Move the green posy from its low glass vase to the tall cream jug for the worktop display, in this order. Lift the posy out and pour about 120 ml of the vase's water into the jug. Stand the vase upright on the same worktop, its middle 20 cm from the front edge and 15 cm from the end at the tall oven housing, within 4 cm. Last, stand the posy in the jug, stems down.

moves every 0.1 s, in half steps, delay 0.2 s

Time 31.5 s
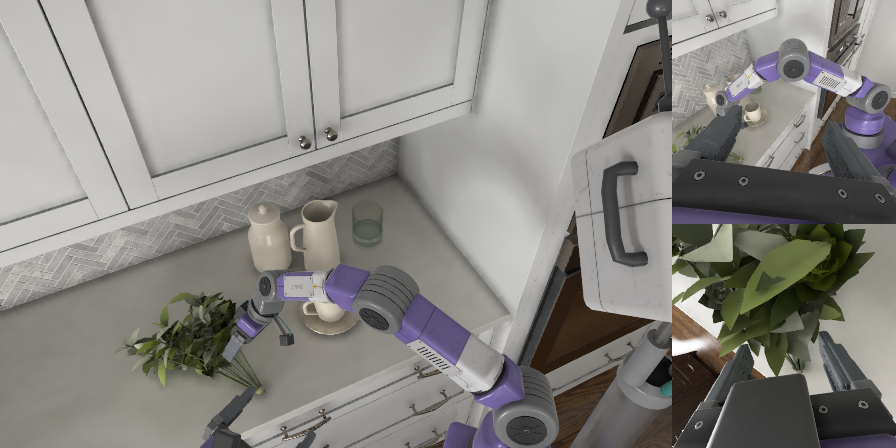C547 R430797427449585488542537583079e514711398 L473694338544536582580525446094e517679265

R510484503
R520468506
R530450506
R535442509
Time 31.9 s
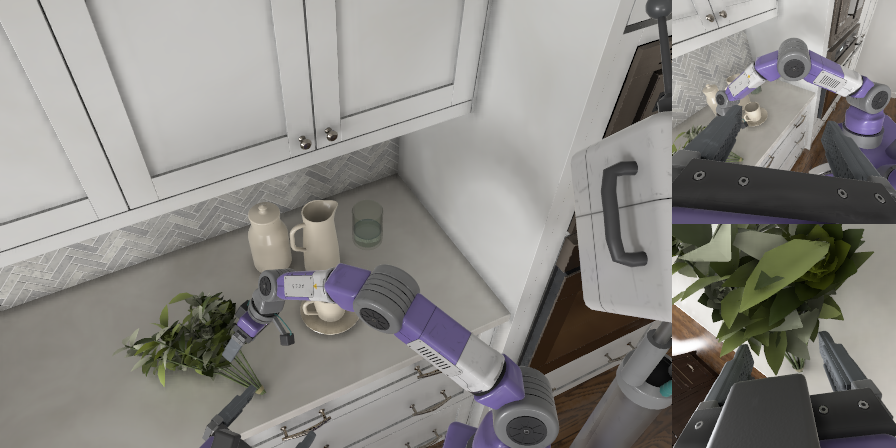C547 R431795427449585488542537583079e516708398 L473694338544536582580525446094e517679265

R543438513502504500500e534450481
R553442520506512498500
R560452527512520499500e537446461
R565466535518528497500e530452448
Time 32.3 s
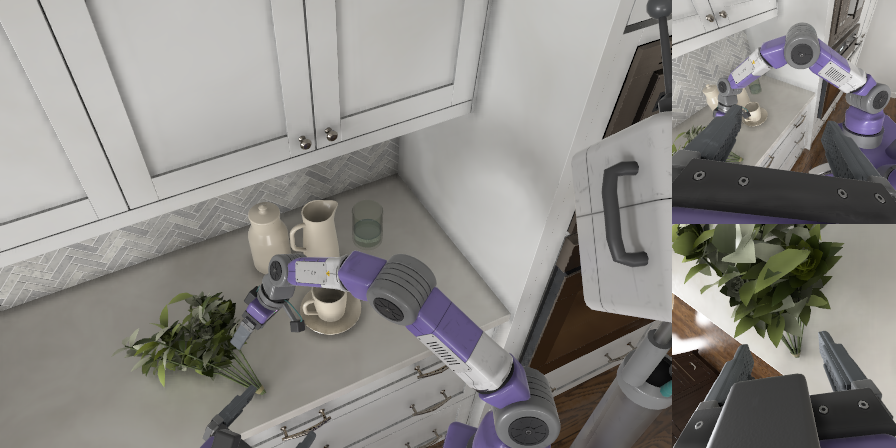C547 R439783430449585490543536583079e523697394 L473694338544536582580525446094e517679265

R567474539520532498500e524460444
R567478541520534498500e519468441
R573480546520534498500e513476443
R580482552520534498500e508482446
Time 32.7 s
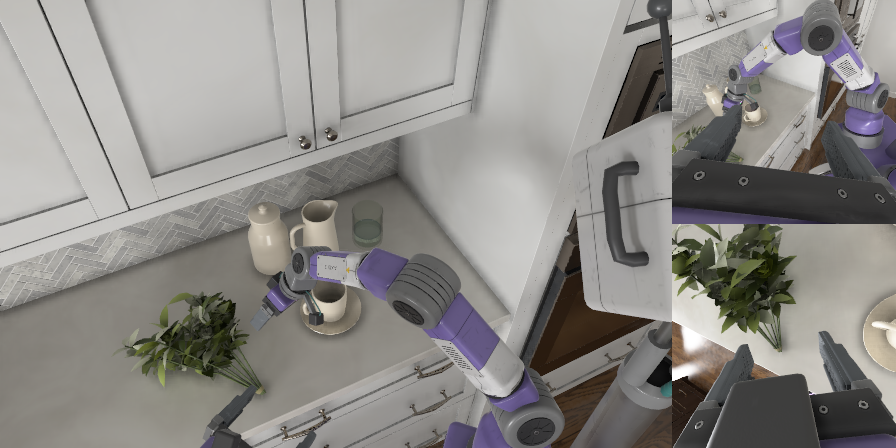C547 R453776438450586511560525576079e530688383 L473694338544536582580525446094e517679265

R586484561518532497500
R589488569518530497494
R591494573516526497500
R588500575512522497490
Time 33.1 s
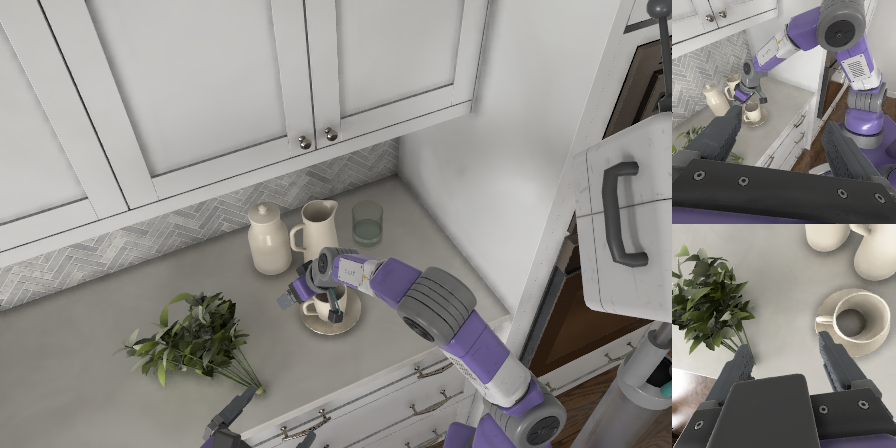C547 R470772449456583534577515562079e533685376 L473694338544536582580525446094e517679265

R586502575510518497500e529490538
R584504577510516499486
R584506577510516499500
R584506577510516499497
